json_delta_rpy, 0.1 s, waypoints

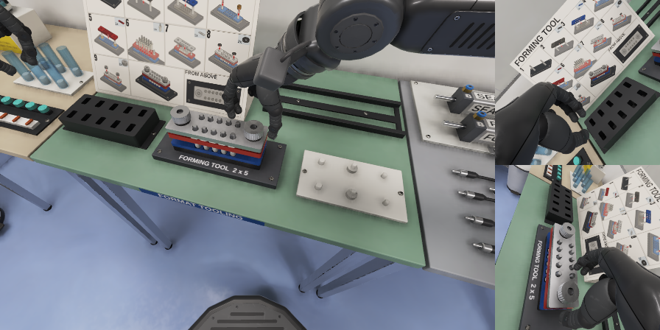R 452 -10 117, -1 0 -100, 66 75 0, 70, tips 15 5 125, 24 89 125, 6 89 126, -10 40 66, -21 39 60. L 530 393 181, 7 -4 -100, -84 53 -8, 18, tips 15 -30 125, 24 -63 126, 6 -63 125, -10 -40 66, -21 -39 60. Camera 160 2 396, 58 0 -82, 0 -100 0

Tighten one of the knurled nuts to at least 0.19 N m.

{"right": {"position": {"x": -0.7, "y": 2.0, "z": -5.1}, "rotation": {"roll": 0.2, "pitch": 0.0, "yaw": -0.4}, "grip": 0.54, "thumb": {"thumb_x": 0.0, "thumb_y": 10.0, "thumb_z": 0.0}, "index": {"index_x": -0.2, "index_y": -12.2, "index_z": 0.0}, "middle": {"middle_x": 0.0, "middle_y": -12.2, "middle_z": 0.0}, "ring": {"ring_x": -0.1, "ring_y": 0.2, "ring_z": -0.7}, "little": {"little_x": -0.1, "little_y": 0.4, "little_z": -0.4}}, "left": {"position": {"x": 0.3, "y": -0.4, "z": 0.0}, "rotation": {"roll": -0.1, "pitch": -0.1, "yaw": 0.0}, "grip": 0.20, "thumb": {"thumb_x": 0.1, "thumb_y": 0.6, "thumb_z": -0.7}, "index": {"index_x": -0.5, "index_y": -1.0, "index_z": 0.2}, "middle": {"middle_x": 0.2, "middle_y": -0.8, "middle_z": -0.1}, "little": {"little_x": -0.7, "little_y": -0.1, "little_z": -0.5}}}
